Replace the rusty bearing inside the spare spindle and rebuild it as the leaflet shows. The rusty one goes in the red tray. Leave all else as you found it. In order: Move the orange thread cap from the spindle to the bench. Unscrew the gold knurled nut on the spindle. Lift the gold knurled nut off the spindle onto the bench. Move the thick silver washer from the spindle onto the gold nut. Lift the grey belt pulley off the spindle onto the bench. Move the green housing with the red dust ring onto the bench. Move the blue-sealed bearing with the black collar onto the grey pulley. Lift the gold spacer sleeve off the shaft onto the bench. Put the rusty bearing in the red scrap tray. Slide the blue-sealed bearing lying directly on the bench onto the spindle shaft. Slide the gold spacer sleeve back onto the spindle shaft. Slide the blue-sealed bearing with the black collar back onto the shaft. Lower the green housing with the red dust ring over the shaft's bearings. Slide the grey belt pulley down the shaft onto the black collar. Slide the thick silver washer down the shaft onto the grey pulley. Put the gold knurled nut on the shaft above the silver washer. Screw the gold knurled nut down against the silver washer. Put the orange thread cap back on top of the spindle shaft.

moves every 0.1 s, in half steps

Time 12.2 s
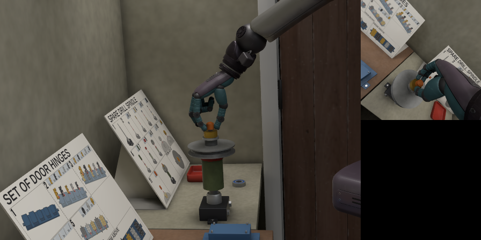C512 R513579595500600500400500498018t515531624i524564625m506564625r490540566l479539559e603483555

Rt500496501i500497501m500497501l500500501
Ri500495500m500495500
R503498500500498500500t501512497i499495498m500496498r500500499l500500499
Rt502525492i498489496m500490495r500500497l501500497
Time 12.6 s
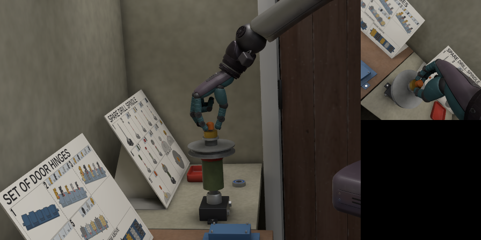C512 R513579595500600500400500498014t515531624i524559626m506560625r490541566l479539560e603483555

Rt504533486i497485493m499486492
R504496498t504529487r500500497l501500497
R503492500t504530487i497484493m499485493r500500497
R501486499500502500500m500486494l500500497
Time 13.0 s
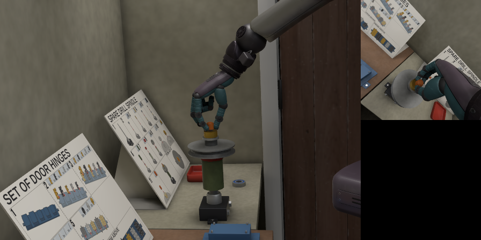C512 R514579595500600500400500497009t515535623i524559625m505558624r491540562l479539556e603483555

R501482499t503529487i497483493r500500497
R503480497l500500498
R504484498t503527488i496485494m499488494r499500497l500501498
R503490500t504523490i496488495m499489494l500501498
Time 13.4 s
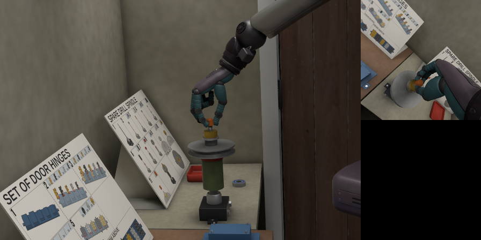C512 R513577595500600500400500498008t514535623i525558625m506558625r490540559l479539553e604482554

R503488500t503516495i497491497m500493497r500501498l500501498
R503488500t503515495r500501498
Rt502516494r500501499l500501499
Rr500501499
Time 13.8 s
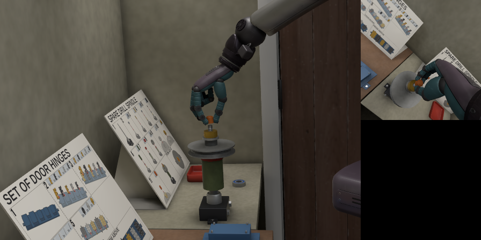C512 R513575595500600500400500498010t515534624i525559625m506559625r490541557l478541551e604482553

hold
Rt502519494i497489496m499491496r500502499l500501500
Rt502520492i497488495m499491495
hold
